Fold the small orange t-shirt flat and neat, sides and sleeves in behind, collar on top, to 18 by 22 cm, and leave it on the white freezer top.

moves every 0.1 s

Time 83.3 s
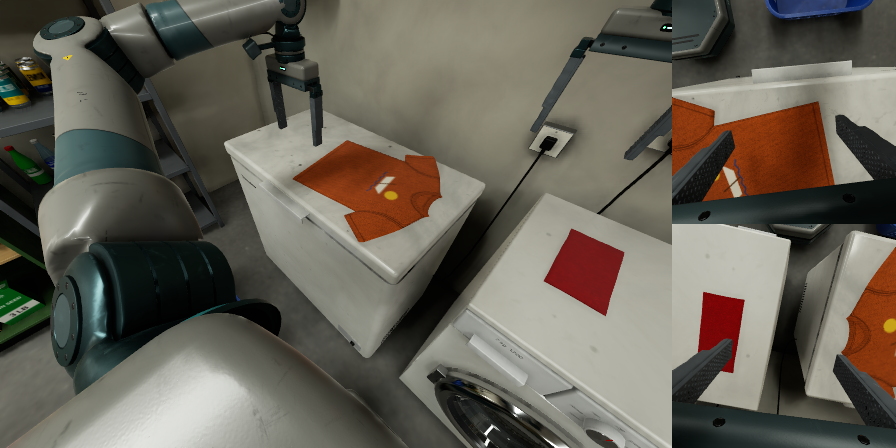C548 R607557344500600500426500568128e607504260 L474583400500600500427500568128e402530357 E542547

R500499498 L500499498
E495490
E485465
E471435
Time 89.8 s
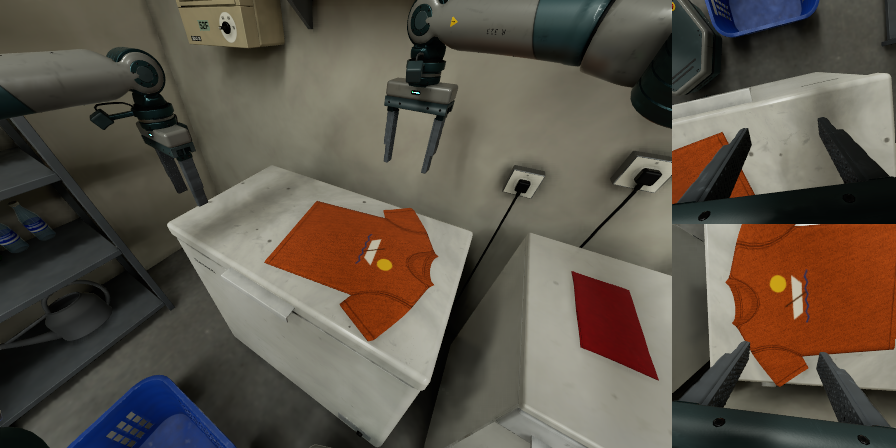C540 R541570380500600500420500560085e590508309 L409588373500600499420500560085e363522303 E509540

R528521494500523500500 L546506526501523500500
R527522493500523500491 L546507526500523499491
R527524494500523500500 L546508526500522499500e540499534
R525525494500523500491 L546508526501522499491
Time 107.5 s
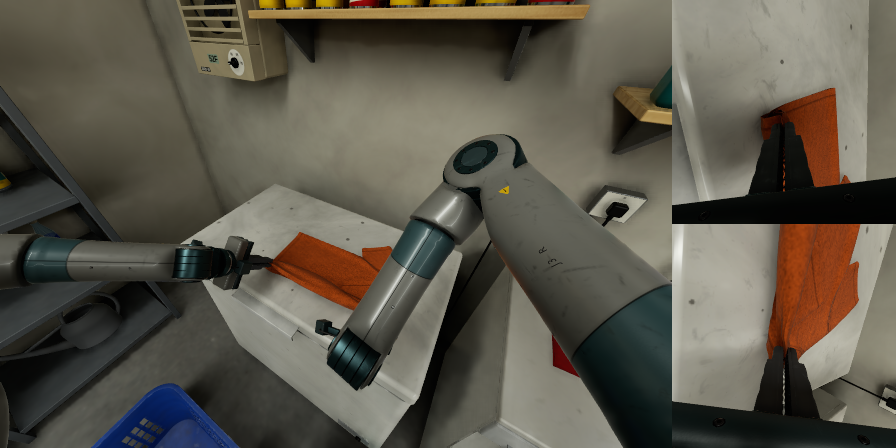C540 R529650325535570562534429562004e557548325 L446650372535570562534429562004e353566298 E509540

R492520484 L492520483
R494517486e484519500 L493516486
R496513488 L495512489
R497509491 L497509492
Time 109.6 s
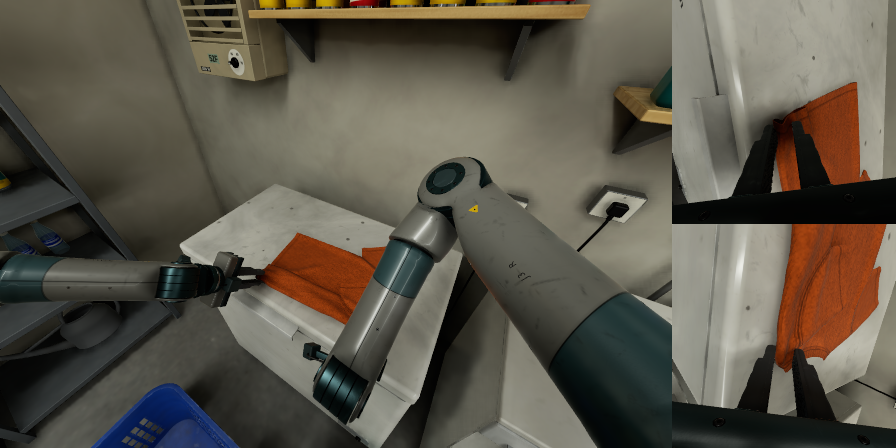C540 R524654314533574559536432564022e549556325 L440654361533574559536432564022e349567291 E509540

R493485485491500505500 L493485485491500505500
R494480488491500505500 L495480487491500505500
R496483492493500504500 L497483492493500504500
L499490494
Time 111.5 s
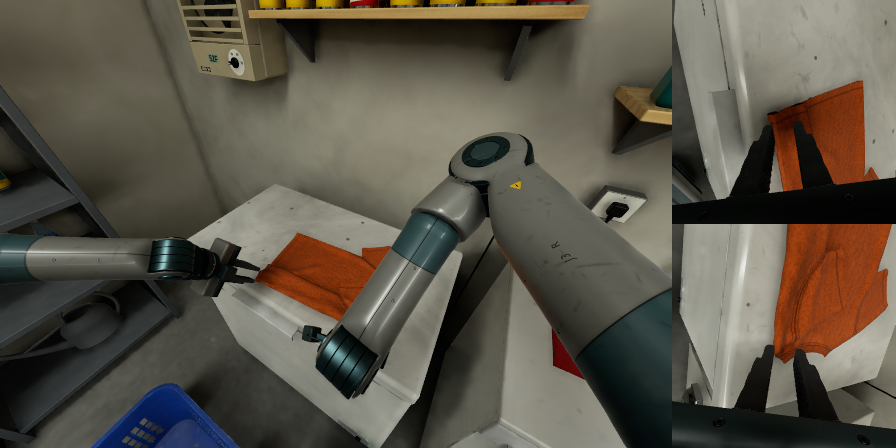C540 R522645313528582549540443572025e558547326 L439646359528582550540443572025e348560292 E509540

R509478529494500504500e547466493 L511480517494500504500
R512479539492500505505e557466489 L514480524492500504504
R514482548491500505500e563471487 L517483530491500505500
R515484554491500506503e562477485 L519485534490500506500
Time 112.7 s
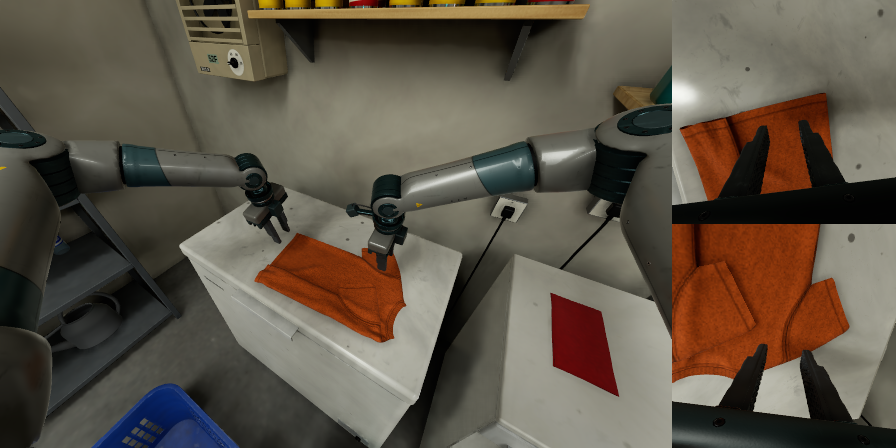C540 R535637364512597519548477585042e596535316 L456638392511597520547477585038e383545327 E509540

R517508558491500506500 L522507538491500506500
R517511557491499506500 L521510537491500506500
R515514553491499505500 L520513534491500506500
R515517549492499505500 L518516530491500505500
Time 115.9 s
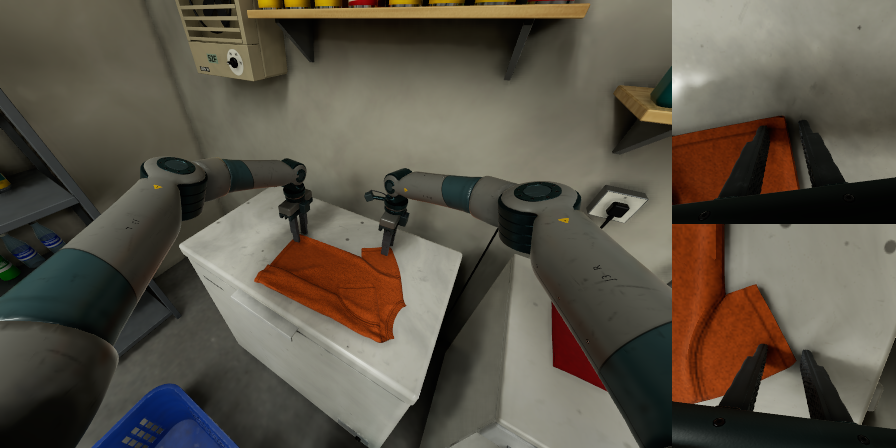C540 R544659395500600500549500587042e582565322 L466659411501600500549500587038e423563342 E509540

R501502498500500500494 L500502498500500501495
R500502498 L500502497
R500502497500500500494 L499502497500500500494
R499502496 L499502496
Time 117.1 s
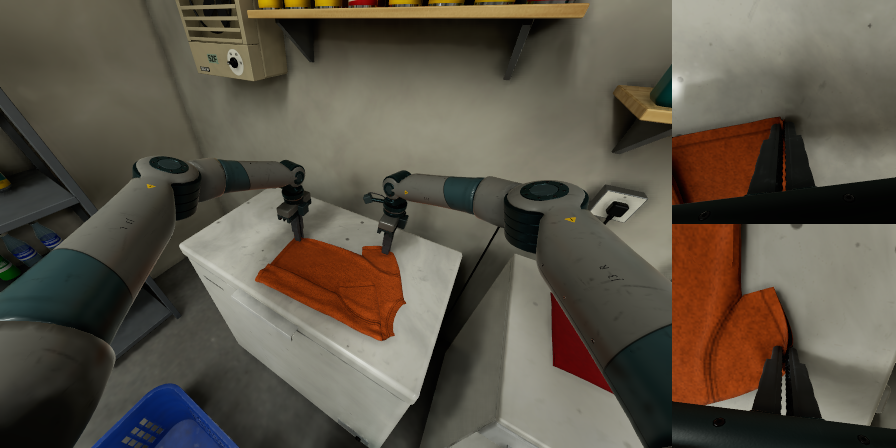C540 R543659393500600500549500587006e584564322 L465659409500600500549500587005e420562342 E509540

R498502494500500500495 L498502495500500500495
R498502494 L498502495
R498502495 L498502495
R499502496
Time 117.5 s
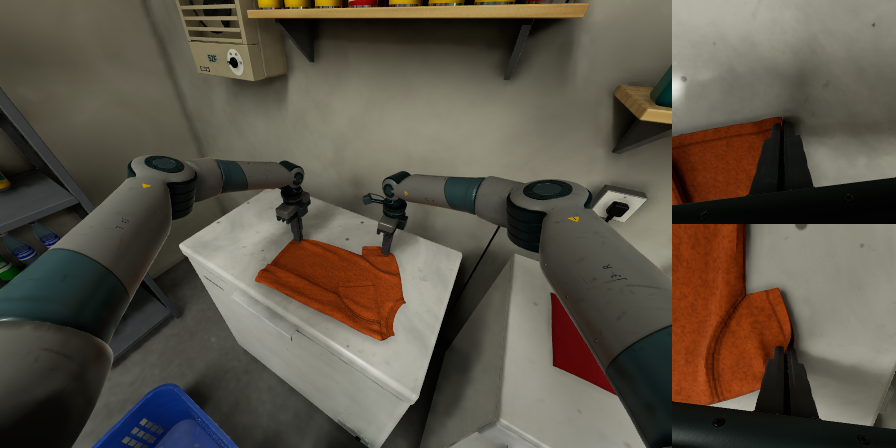C540 R542659392500600501549500587003e585564322 L464659408500600500549499587003e418562342 E509540

hold
R500502497
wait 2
R500498497 L499500498
R500495497 L499498498
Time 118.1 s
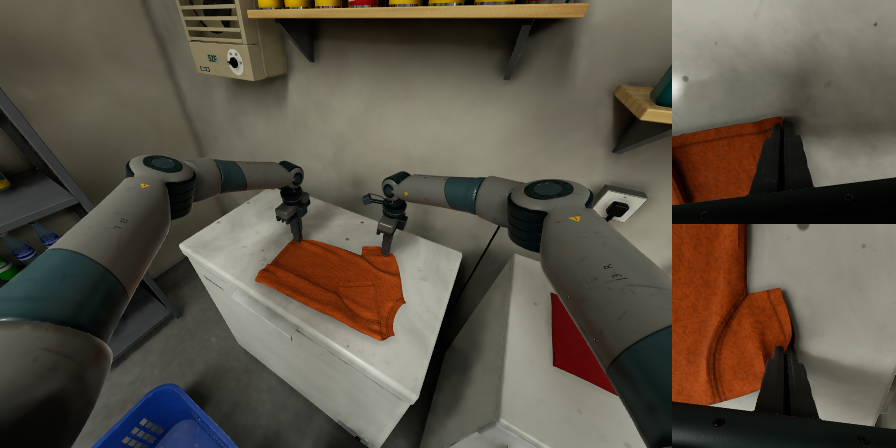C540 R542659391500600500549500587003e585563322 L464659408500600500549500587003e418562342 E509540

R500490497 L499497498
R500486497 L500495498
R499481496 L500492497
R498477493 L500490497
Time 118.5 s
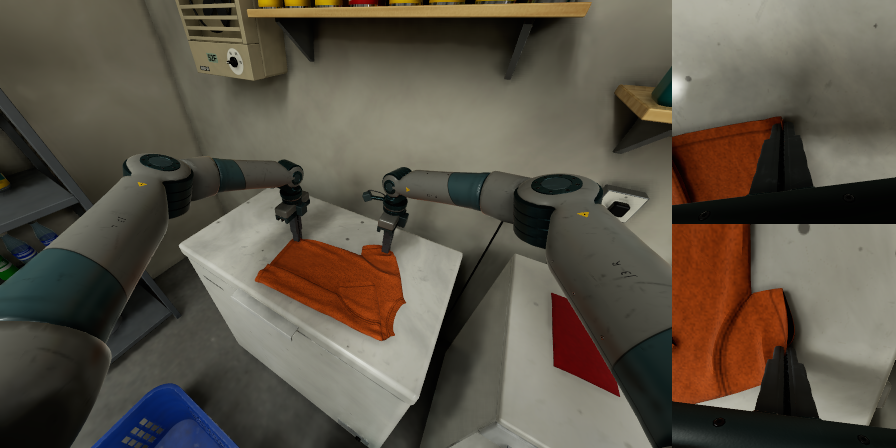C540 R542655390500600500549500587003e586561321 L464658407500600500549500587003e417561341 E509540

R496473491 L499489496
R494471487 L498488496
R492471484499500500500 L498488494
R490471481 L497488493
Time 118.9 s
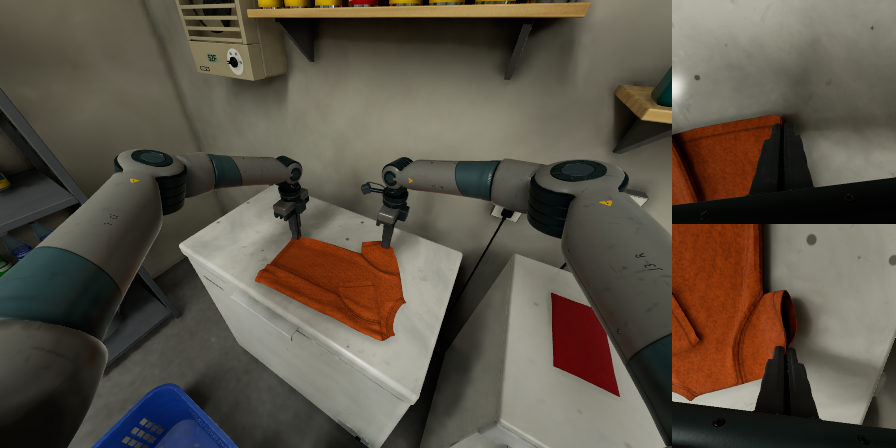C540 R540646386500600500549500587003e589555321 L463654406500600500549500587003e415559341 E509540

R489472477502500498500 L497488493503500499500
R487473475505500497500e506470496 L496488493505500497500
R486475472508500495500e506468495 L496489492508500495500
R484477470510500494500 L495490490510500494500
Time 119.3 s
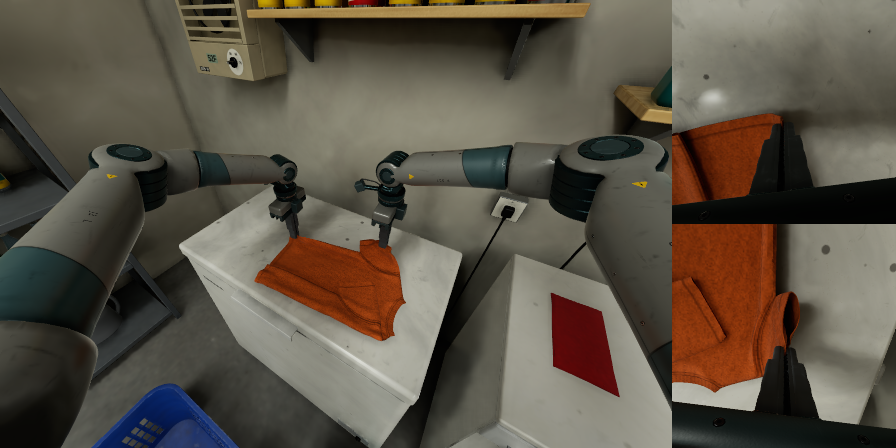C540 R535638379504600506549493587003e592545319 L462651404503600506549493587003e408556339 E509540

R483481468511500494500 L496491489511500493500
R483484467511500494500 L496492490512500493500e467492487
R483487465511500494500 L496493490512500493500
R482489465511500494500 L496494489512500493500
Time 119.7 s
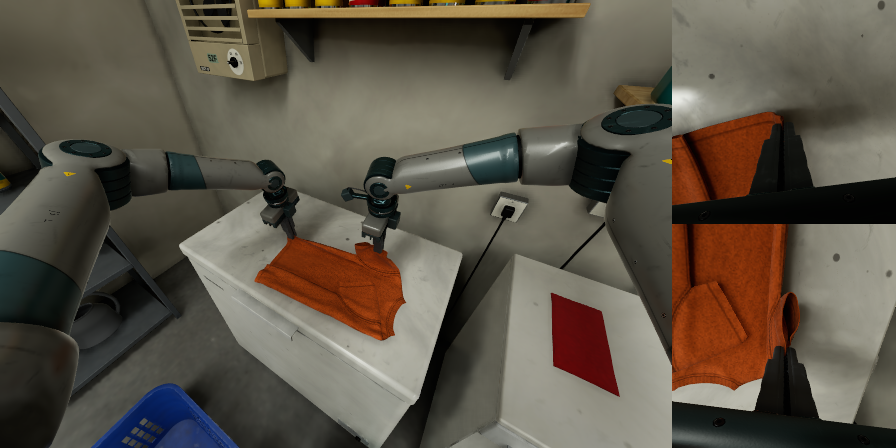C540 R530632368511598519548478585003e592535318 L461649401511598519548478585003e396552334 E509540

R482492464511500494500 L496495489511500493500
R481495464511500494500 L496496489511500493500
R481499465511500493500 L496498489511500494500
R482503465511500493500e467489506 L496499489512500494500
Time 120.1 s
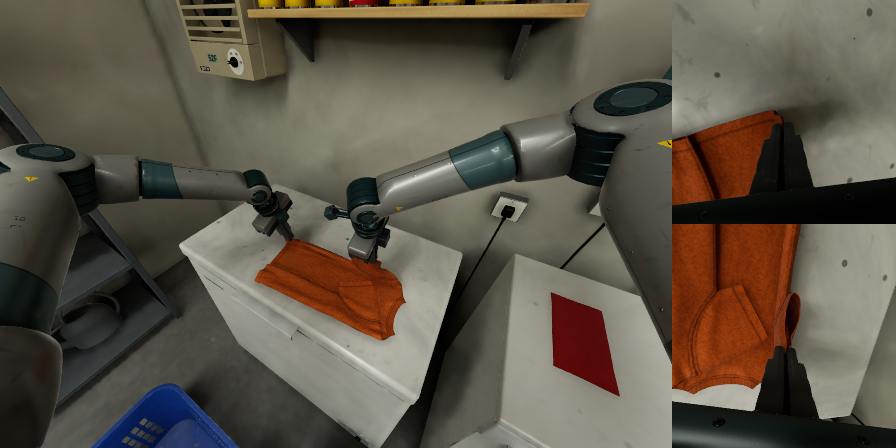C540 R523631357518593531545464582003e586529318 L459648398518593531545464582003e386551329 E509540

R483506466512500493500 L496501490512500494500
R484509468512500494500 L496501490512500493500
R485512470512500494500 L497503490512500493500
R486516472511500494500 L497504491512500493500
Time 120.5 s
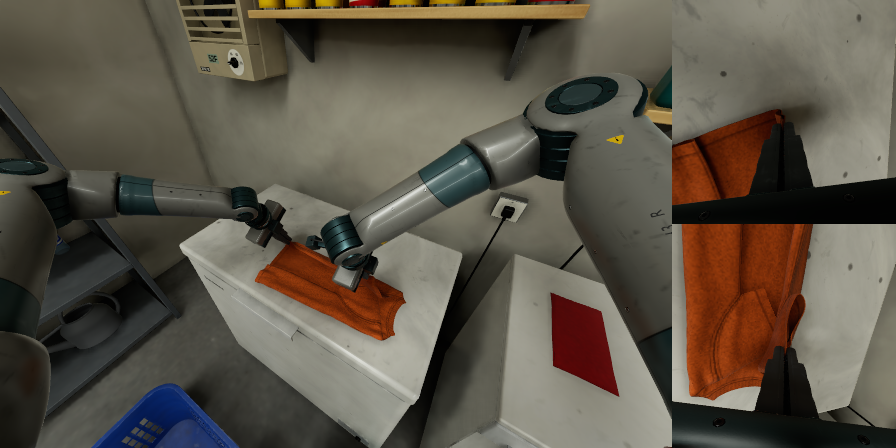C540 R518635347524587543542450576003e574528321 L457649396524587544542450576003e377555324 E509540

R488518474511500493500 L498505492512500493500
R489521477511500493500 L498506493512500493500
R491522480512500493500 L499506494512500493500
R492523483512500494500e459536506 L499507494511500494500
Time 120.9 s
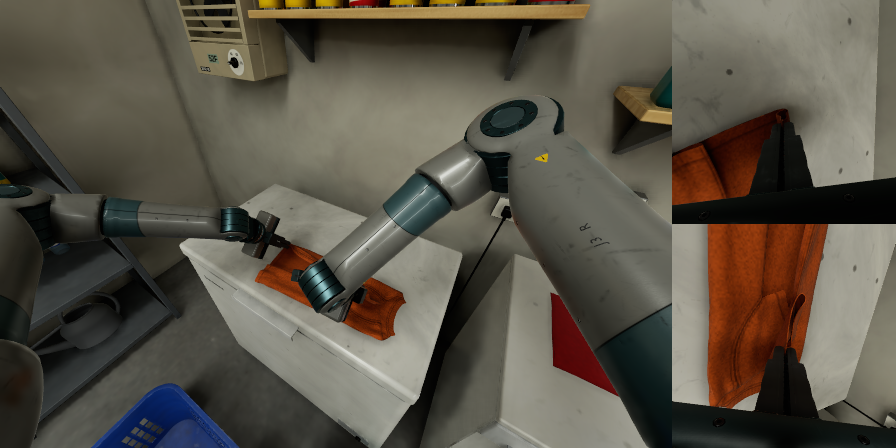C540 R514642340531578554538438569003e559535323 L457651394531578554538438568003e370562318 E509540

R494523487511500494500e470543506 L499507496511500494500
R496522490509500495500e476543504 L500507497509500495500
R498519494507500497500 L500506498507500497500
R499516495 L501504498
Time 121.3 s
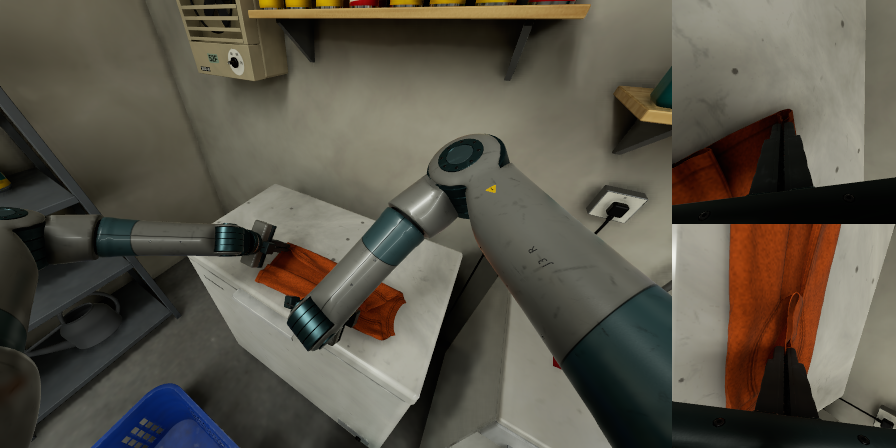C540 R513649337535571561535430562003e550547325 L457654393534571561534430562003e366570313 E509540

R501513497 L501503498
R501510498 L501502498
R501506499
hold
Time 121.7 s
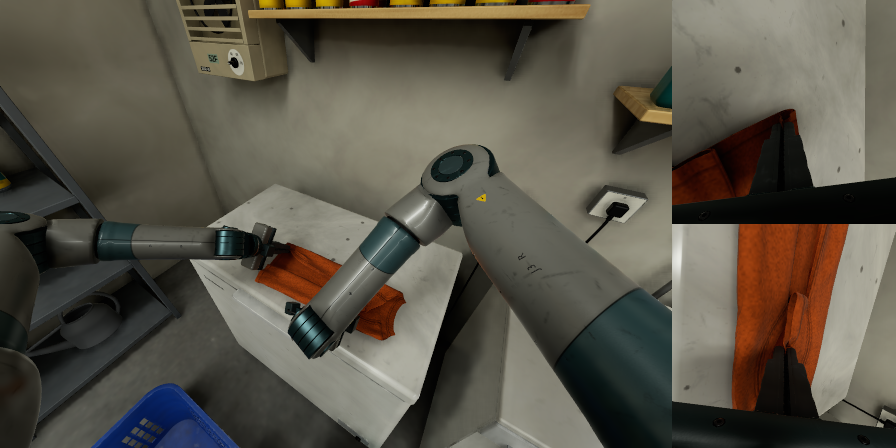C540 R513652337535571562535429562003e548551325 L457655393535570562534429562003e366571313 E509540

L500499499
hold
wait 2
R502499501
R504499504 L500499498
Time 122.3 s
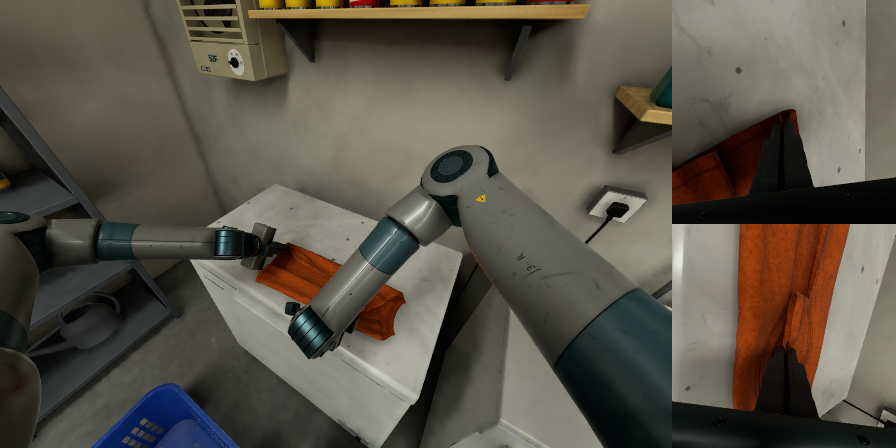C540 R513652337535571562535429562003e548552325 L456655393535571562534429562003e366571313 E509540

R505499506
R505499507500500500510 L500499497500500500510
R504498505500500500506 L500498498500500500506
R502497502500500500511 L500497497500500500504
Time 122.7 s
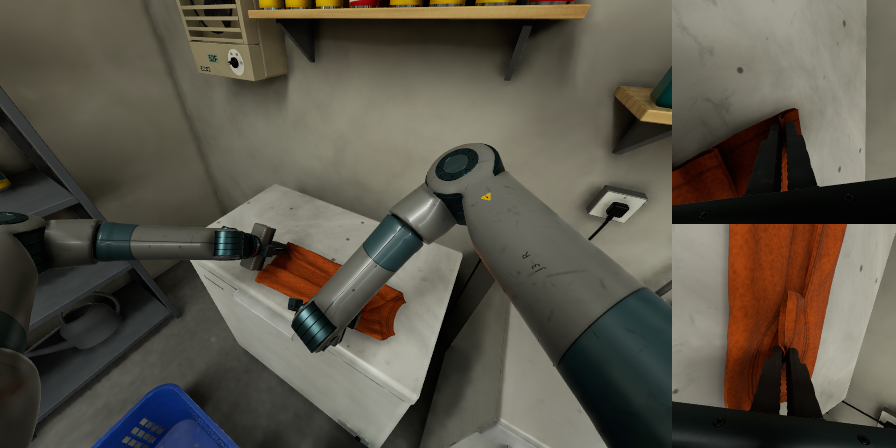C540 R514652340535571561534429562007e550551325 L456655392535571562534429562008e366571312 E509540

R501495499 L500496497
R499494496 L499495495
R497494492 L497495492
R495494489 L495494489
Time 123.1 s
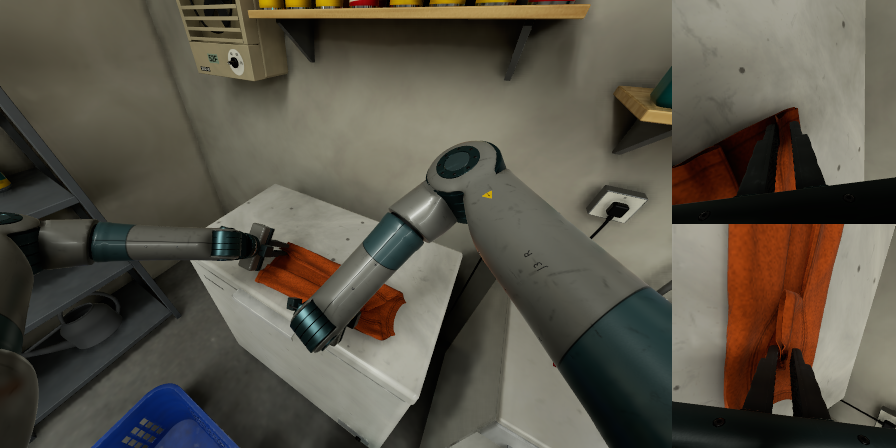C540 R513651339535571562535429562016e550550325 L455654391535571562534429562017e365571312 E509540

R493494485499500500500 L494493485499500500500
R492493483498500501500 L492492483498500501500
R492490482497500502500 L492489483497500502500e492486494
R492487483496500503500 L493485484496500503500e495482497
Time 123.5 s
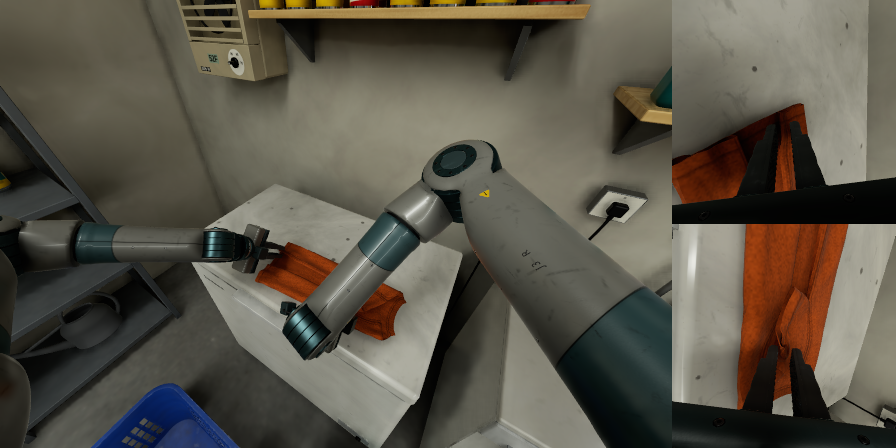C540 R511648334534573560535431563016e548550325 L453651386534572560535431563017e362569309 E509540

R495482486494500504500 L496478486494500504500e499473502
R499478489491500505500 L499472488491500505500e503469506
R505474492490500505500 L504468490490500506500e507467511
R509472495490500506500 L507469492489500506500
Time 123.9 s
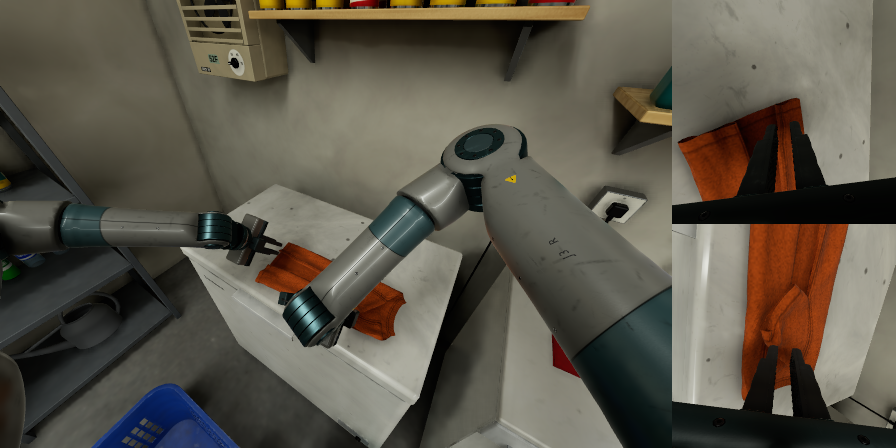C540 R510642330530579553539439570016e554544325 L452643383530579554538439569017e362560310 E509540

R508479497493500504500 L507478494
R505487498
hold
hold
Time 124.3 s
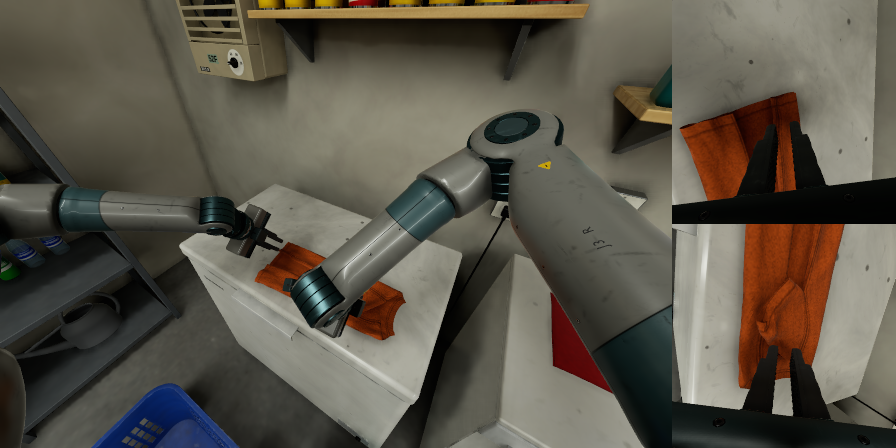C540 R511637330528583549540444572016e561539324 L453639382528583549540444572017e363554312 E509540

hold
L501498499
hold
hold
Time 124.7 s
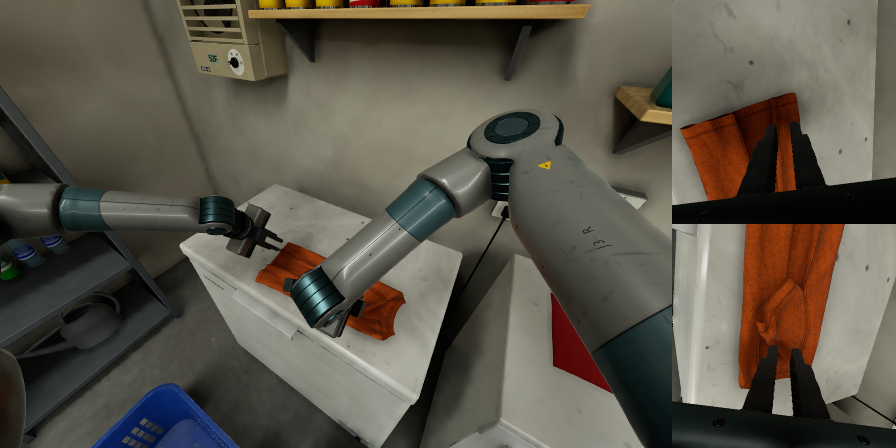C540 R512637330528583549540444572016e561539324 L453639382528583549540444572017e363554312 E509540

R502500500 L502498499
R502500500 L502498499
hold
R502500499
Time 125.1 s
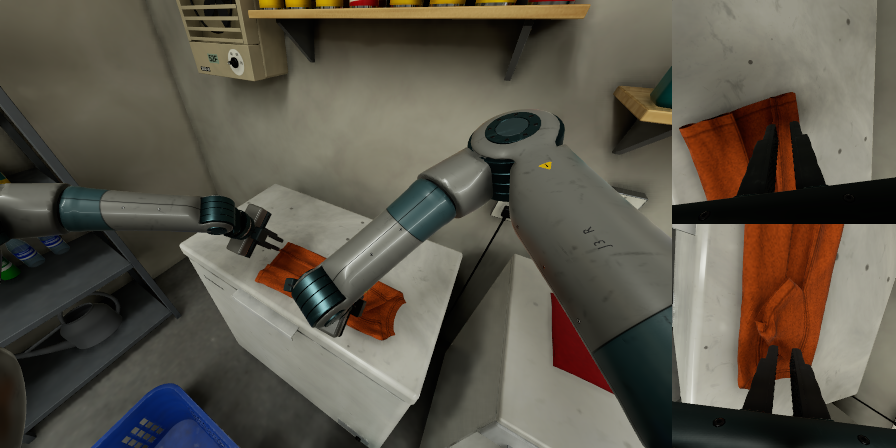C540 R512638330528583549540444572016e561539324 L454638382528583549540444572017e364554312 E509540

hold
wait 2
R502499499500502501500 L503498496499499500500
R504499500499504502503 L506498494498497500500
R507498501499507503500 L510497491497494499500
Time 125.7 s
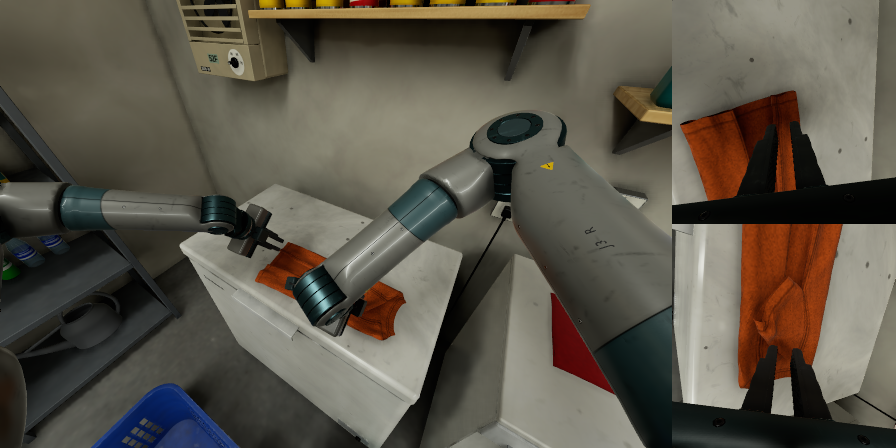C540 R513638330528583548543445572019e562539324 L455638381527583549538444574017e364554312 E509540

R509498503499509504504 L513497489497492499504
R511498504499512505500e515500499 L516497485496490499500
R513498504499514506504 L519496483495488499500
R515498505498517507500 L523495480494486498500
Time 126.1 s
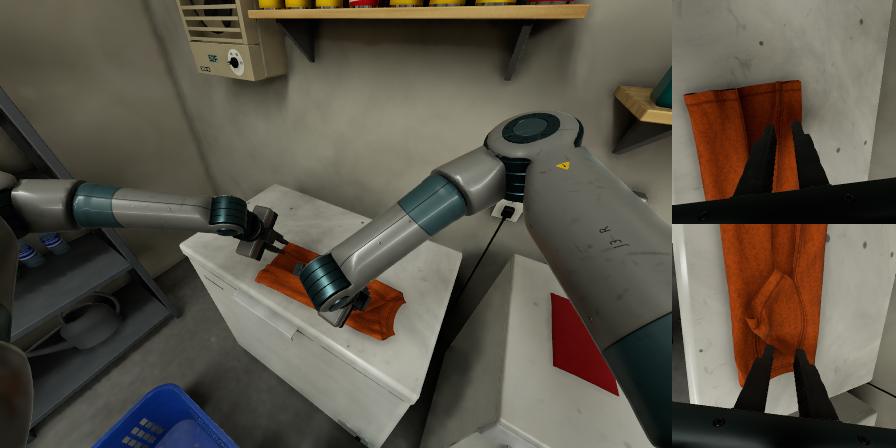C540 R516637332529585543555448566026e567539324 L459638376522585548529448580021e368554316 E509540

R517499506498519508504 L526495477493483498505
R519500507497521509500 L529495474492481498500e531498525
R520500507497522509503 L532495472491480498504e535496527
R520500508498523510500 L533495471491479498500e539496528
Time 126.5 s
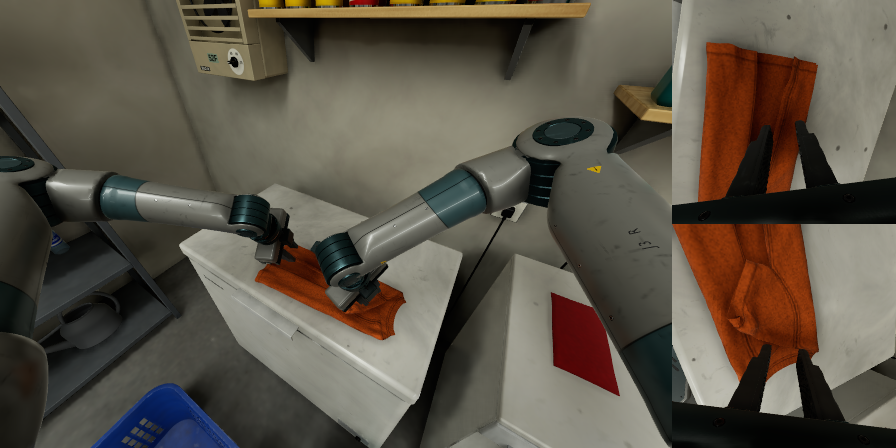C540 R522637334530590533574457552033e576540323 L468636368515589544509455589030e376553323 E509540

R520500508498523509504 L534496470491478498503e542498528
R520501508498523509500 L534496470491478498500
R519502508498522509504 L534497470491478498503
R519503508497522510500 L535497471490478497500
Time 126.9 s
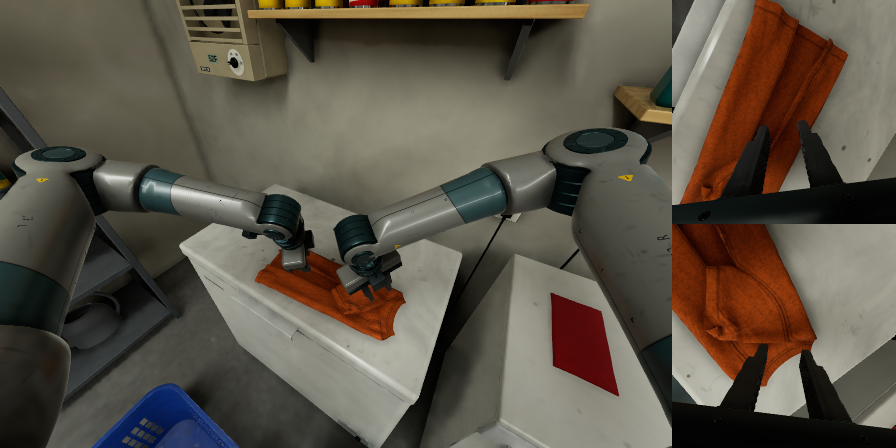C540 R527638337528593524587465534041e587543321 L478635360508592538489463592036e390553332 E509540

R519504508498523510504 L535498471490478497503
R520504508497523510500 L535498471490478497500
R519505508498523509503 L535499470491478498504
R519506508498522509500e528509490 L535499471491478498500e545503514
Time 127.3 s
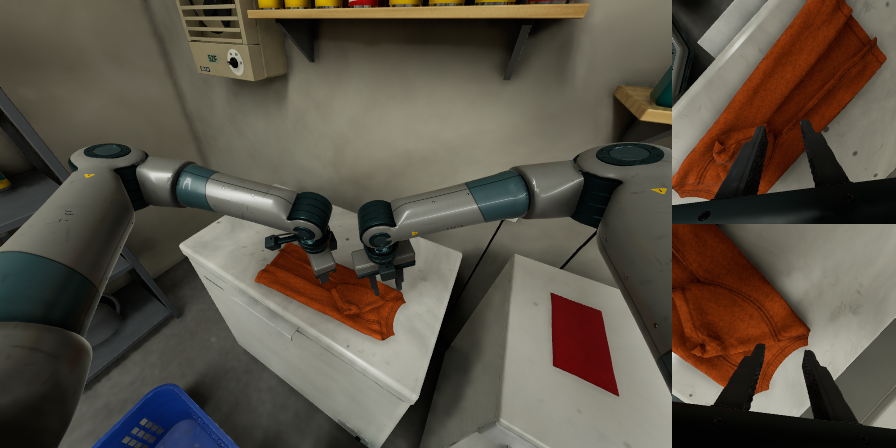C540 R534640340522597513597477508048e597547318 L490635350502596528462475589043e404555338 E509540

R518506508498523509500 L535500470491478497503
R518506509498523510500 L535501471491477497500
R518506508497523510500 L534501471490477497500
R517507508498522509500 L535502471490478497500
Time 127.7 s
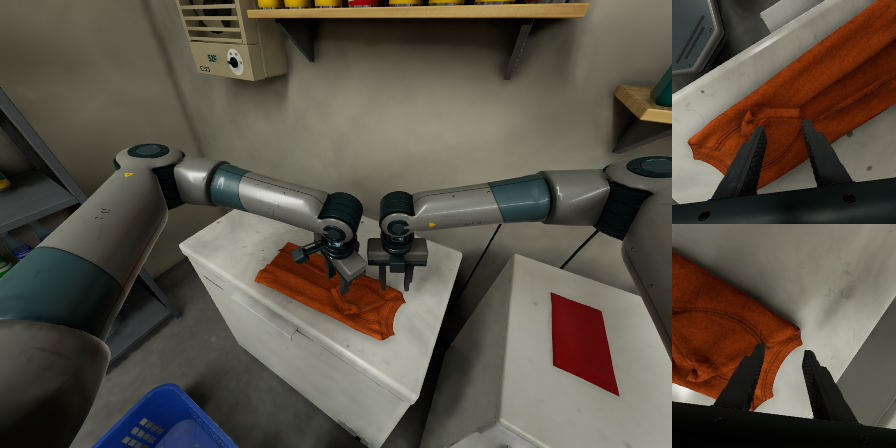C540 R539642343513599506598488483048e606550314 L501635341499598518439485578046e418556342 E509540

R516508508498521509500 L535503472490478497500
R514507507498519508500 L535504472491478497500
R513507506498518507500 L535505472491478497503
R511506505498515506500 L534506473491479497500
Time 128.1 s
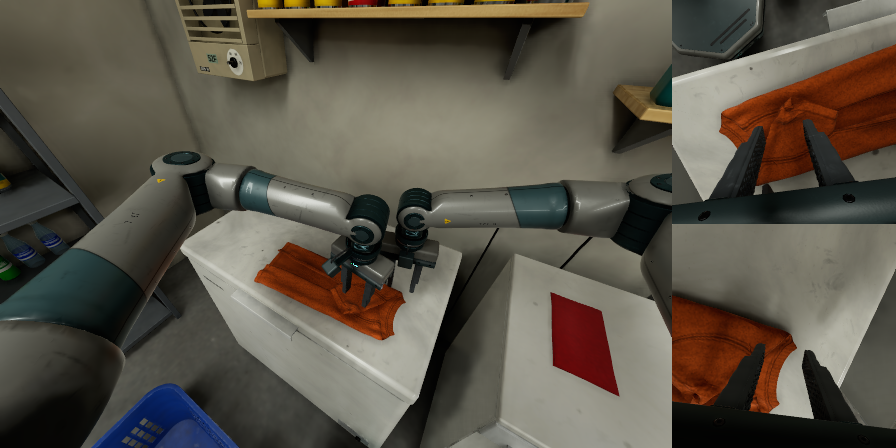C540 R544645346505600501592495462048e614554310 L513637332499600507421495561049e430561343 E509540

R509505505499513505500 L533508473491480497500e529515501
R506503503499510504500 L531509476494486498500
R504502501499507503500 L529510477
R502501500500504502500 L525511480
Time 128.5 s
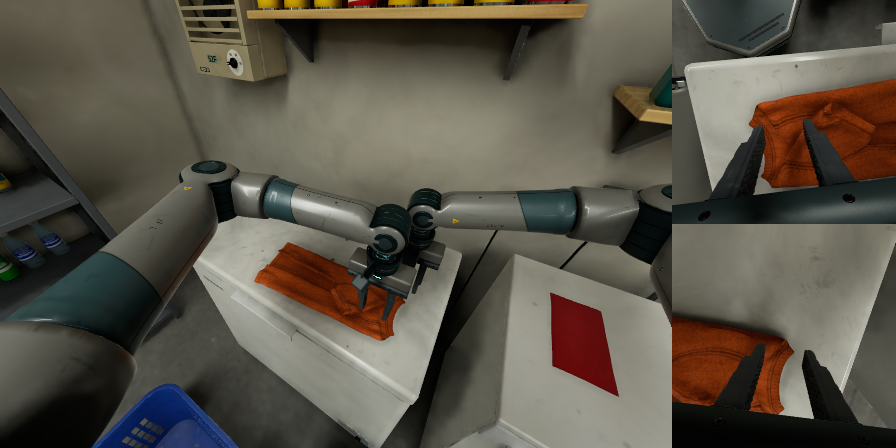C540 R546646347501600499588499452048e617557307 L523641324500600500413500549049e440565344 E509540

L522511483
L518510487
L515510489
L510509492
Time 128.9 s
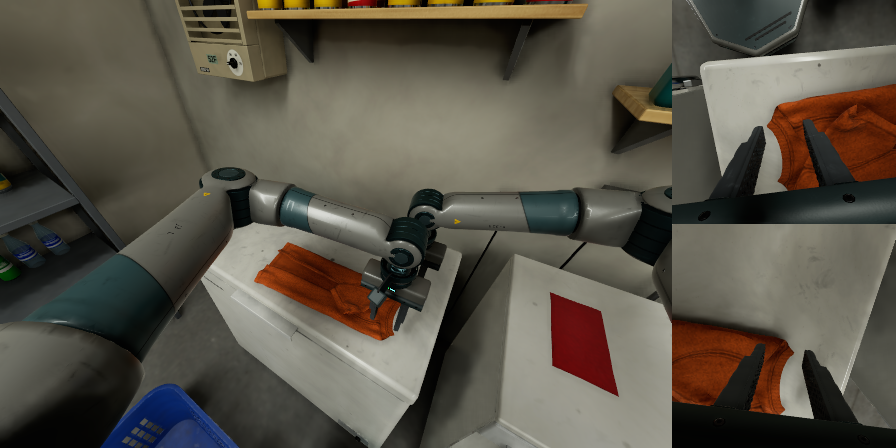C540 R547647347500600500587500451048e618557307 L529644320500600500413500549049e447568343 E509540

L507507494
L504504496
hold
hold
